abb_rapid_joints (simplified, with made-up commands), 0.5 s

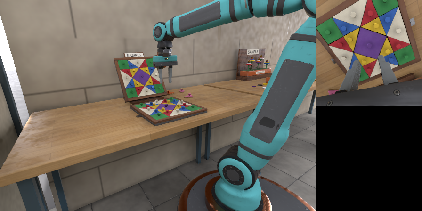R joints -7 -21 118 0 82 31, 441 50 158, 0 0 -100, 41 91 0, 36. Camera -183 603 286, 75 -60 -29, -63 -77 -4
MoveAbsJ [-7.4,-20.6,118.5,0.1,82.1,31.5], v10, fine, tool0;
g_MoveTo 36.0;

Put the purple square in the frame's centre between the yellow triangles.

Stop;
